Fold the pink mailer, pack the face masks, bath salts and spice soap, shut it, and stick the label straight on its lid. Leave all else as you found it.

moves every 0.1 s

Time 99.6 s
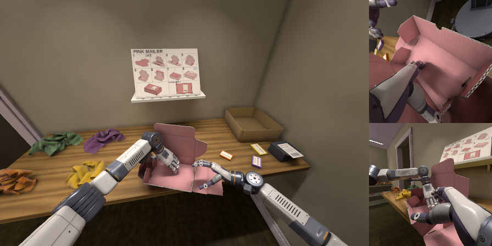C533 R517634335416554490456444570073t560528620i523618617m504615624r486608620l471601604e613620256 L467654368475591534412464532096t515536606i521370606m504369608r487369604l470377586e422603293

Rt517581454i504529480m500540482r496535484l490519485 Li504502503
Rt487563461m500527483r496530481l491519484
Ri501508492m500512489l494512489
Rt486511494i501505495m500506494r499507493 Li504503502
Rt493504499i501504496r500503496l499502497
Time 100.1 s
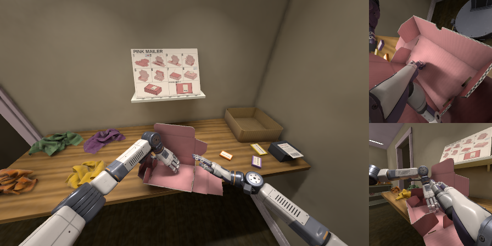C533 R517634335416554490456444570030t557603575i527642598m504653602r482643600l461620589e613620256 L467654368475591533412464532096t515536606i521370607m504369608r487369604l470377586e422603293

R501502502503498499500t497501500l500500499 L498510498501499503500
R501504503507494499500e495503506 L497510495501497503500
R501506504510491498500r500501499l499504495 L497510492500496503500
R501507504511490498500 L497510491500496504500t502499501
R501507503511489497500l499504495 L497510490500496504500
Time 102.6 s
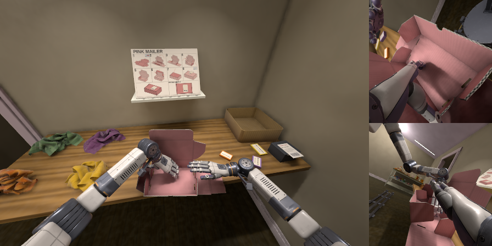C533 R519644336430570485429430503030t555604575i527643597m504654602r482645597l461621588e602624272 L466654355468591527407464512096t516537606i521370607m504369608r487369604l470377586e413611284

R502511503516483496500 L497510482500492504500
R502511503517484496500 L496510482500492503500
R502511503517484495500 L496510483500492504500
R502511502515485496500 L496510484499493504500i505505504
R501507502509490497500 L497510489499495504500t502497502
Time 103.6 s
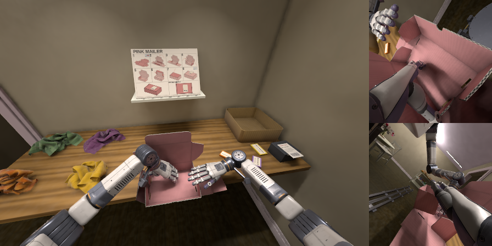C533 R521649337440579488429440462030t555604575i527643597m504654602r482645597l461621588e597622282 L466654347465591523407465498096t515536605i521370607m504369608r487369604l470377586e409615278

R500506500501501499500l499502497
R500517499503503498500e503501494
R500522500e501502495 Ll500498498
R499518503499501499500
R498511508496501499500 Lt503498502
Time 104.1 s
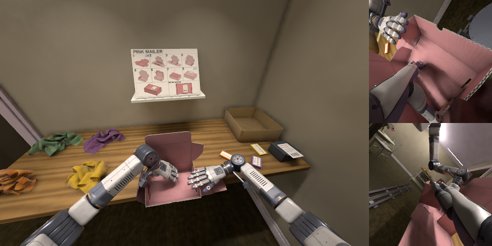C533 R521657338441580491427442463030t555604575i527643597m504654602r482645597l460621588e597622281 L466654347465591523407465498096t515536606i521370607m504369608r487369604l469375584e409615278

R498508512494500499500
R498507513493500499500
R497506514493500499500
R498506513 Lt502499501
R498507512498500499500
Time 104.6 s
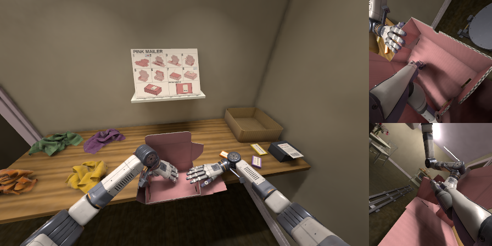C533 R520660343442580483426440469030t555604575i527644596m504654602r482645597l460621588e591622288 L466654347465591523406465498096t515537606i521370607m504369608r487369604l469375583e409615278

R499506510i499499501 Li504506504
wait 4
L497510499
hold
R500502501l500499501
Rl500502497
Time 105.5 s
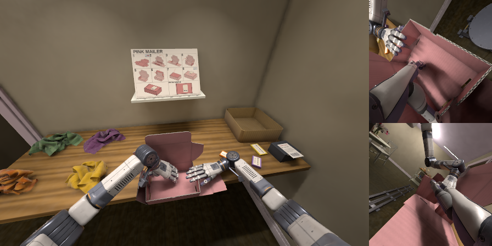C533 R520661345443580483426440469030t555604575i526643597m504654602r482645597l460620588e589622290 L466654347465591523406465498096t515537606i521370607m504369608r487369604l469375583e409615278

hold
Ri501499501
hold
R499502504501500500500
R499503508503500500500i500499502
R498503510505500501500
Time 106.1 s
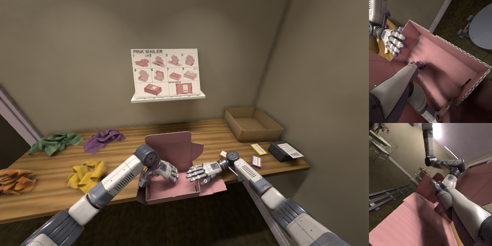C533 R520661347442580485426441468030t555604575i527644596m504654602r482645597l461621588e588622290 L466654347465591523406465498096t515537606i521370607m504369608r487369604l469375583e409615278

R498504511506500501500i500499502
R498505511506500501500i500499501
R498505511506500500500i501500500 Lt501498500
R498504509504500500500l499502496
Ri500499501l498502496 Lt501498501
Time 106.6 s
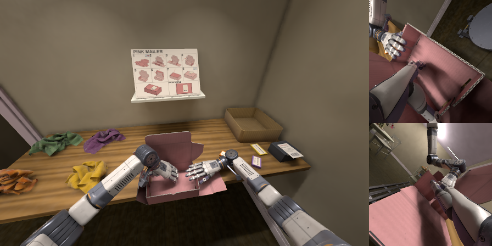C533 R519662351441580492427443462030t555604575i527645596m504654602r482645597l461622587e585621293 L466654347465591523406465498096t514537605i521370607m504369608r487369604l469375583e409615278

Ri500499501l498502496
Ri500499501l498502496 Li504505503
Ri500499502l498501496
R500502502500500500500 L497509499
R500502502501500500500i500499501l500500498 L497506499
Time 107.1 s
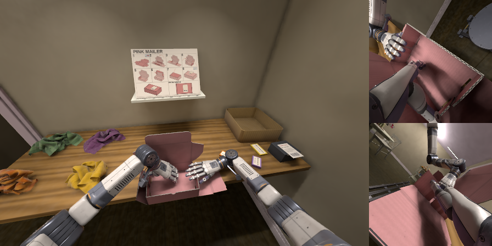C533 R519662351441580493427443462030t555604575i526644597m504654602r482645597l459623583e585621293 L466654346465591522407464498096t515537605i521370606m504369608r487369604l469375583e409615278

Ri500497503l501500501 L497501499t502499501i504505504
R499501501502500500500l501501501 L497497499t502499501
Ri500499501l501500502 L498494500
R499500501502500500500 L499492500i501502502
R500500501i501500499 L500491500i498497498
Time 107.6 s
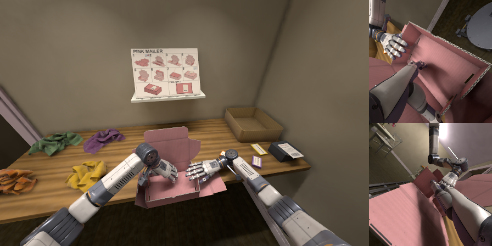C534 R519662352440580495427444460029t555604575i527642598m504654602r482645597l460625583e585621292 L465651346462590522408462499096t516536606i525375610m504369608r487369604l469375583e409614278

R500501501501500500500i501500499l501497503 L499493500t499500500i497496497
Ri500501499 Li497496497
hold
Rl500499500 Li499499499
hold
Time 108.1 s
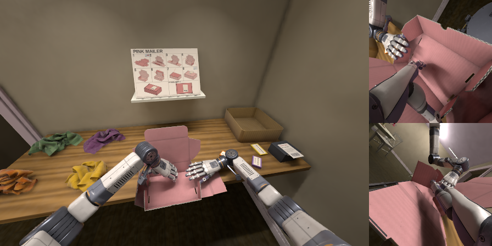C534 R519662352440580495428444460030t555604575i527643597m504654601r482645597l460622585e585621292 L465650346462590522408461499096t515536606i521370607m504369608r487369604l469375583e409613279

Rm500501499l500499501
hold
Rm500501498 L500503500
Rr500499501 L500507500
Rm500499501l501499502 L500510498
L501509494
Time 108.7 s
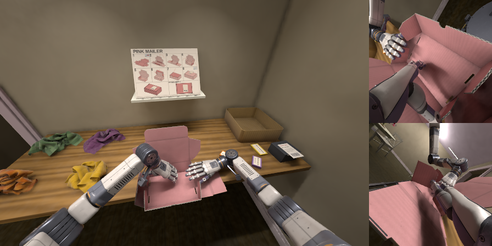C534 R519662352440580496428444460030t555604575i527643597m504655600r482645597l460623585e585621292 L465653345462590522408461499096t515537605i521370607m504369608r487369604l469375583e409614278

Rl501499501 L501509492
R500501500m500499501l501500500 L501512492
R500494501l500501500 L501511495t501499502
R501484503
R501475500499501500500r500501500l499500500 L500509500
